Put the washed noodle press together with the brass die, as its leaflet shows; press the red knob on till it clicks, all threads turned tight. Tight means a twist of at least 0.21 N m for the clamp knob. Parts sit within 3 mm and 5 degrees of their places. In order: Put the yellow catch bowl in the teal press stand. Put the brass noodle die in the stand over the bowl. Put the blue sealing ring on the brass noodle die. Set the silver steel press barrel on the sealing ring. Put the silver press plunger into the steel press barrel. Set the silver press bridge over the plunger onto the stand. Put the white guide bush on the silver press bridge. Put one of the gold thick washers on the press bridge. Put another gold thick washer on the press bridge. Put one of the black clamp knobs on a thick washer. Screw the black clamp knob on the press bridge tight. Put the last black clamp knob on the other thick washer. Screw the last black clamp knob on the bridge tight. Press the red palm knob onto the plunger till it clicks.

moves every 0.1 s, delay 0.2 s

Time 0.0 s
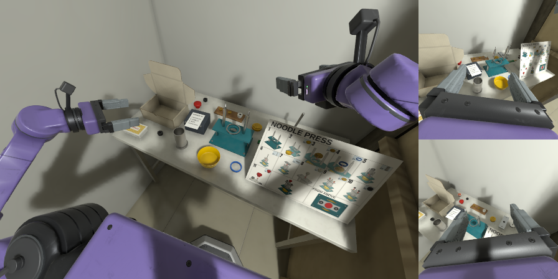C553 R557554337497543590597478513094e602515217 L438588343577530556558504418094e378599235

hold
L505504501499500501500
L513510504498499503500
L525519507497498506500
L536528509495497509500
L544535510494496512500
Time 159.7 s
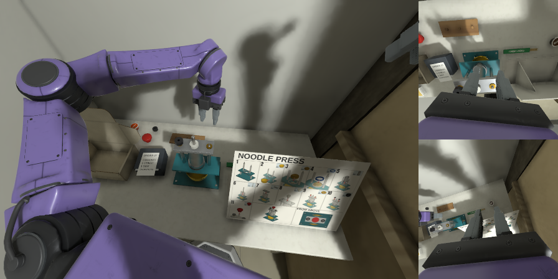C553 R586533318511587549597500477028e610522224 L501604348501600500593499464038e421549316

R498500501 L497500500
hold
hold
hold
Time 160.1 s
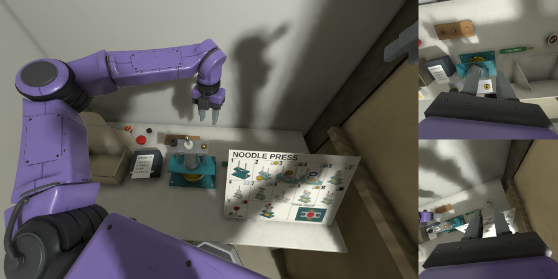C553 R585533318512587549597500477028e610522223 L500604348501600500593499464038e422549317

hold
hold
Le502487495
Le506474490
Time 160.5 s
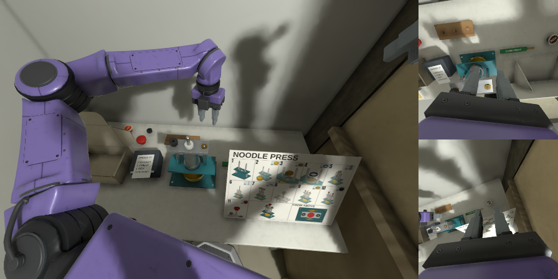C553 R585533318512587549597500477028e610522223 L500604348501600500593499464038e422549316

Le509463485
Le512462483
Le515461481
Le519462479
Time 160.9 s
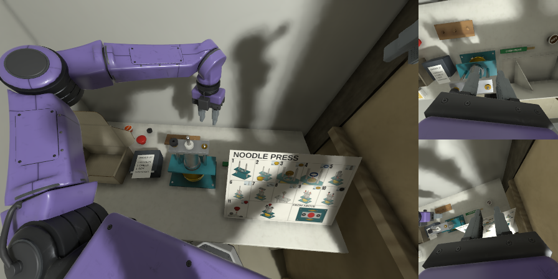C553 R585533318512587549597500477028e611522223 L500604348501600500593499464038e424542314

Le522463477
Le526465475
Le528468475
Le522477481
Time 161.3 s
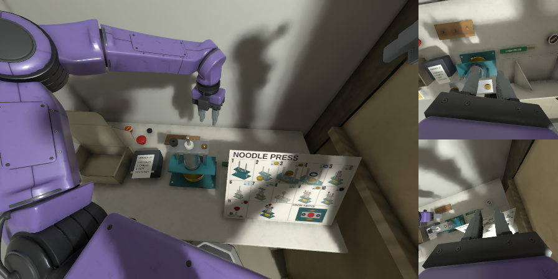C553 R585533318512587549597500477028e611522223 L500604348501600500593499464038e430529307

hold
hold
hold
hold
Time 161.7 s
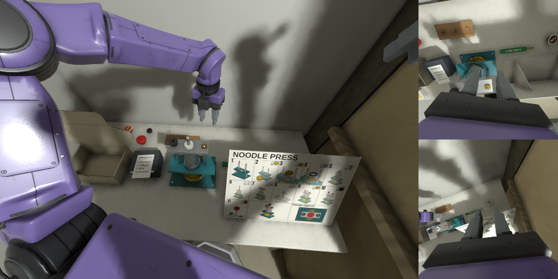C553 R585533318512587549597500477028e610522223 L500604348501600500593499464038e437520300

hold
L493504504500496500500
L484509509500492500500
L471516516500487500500
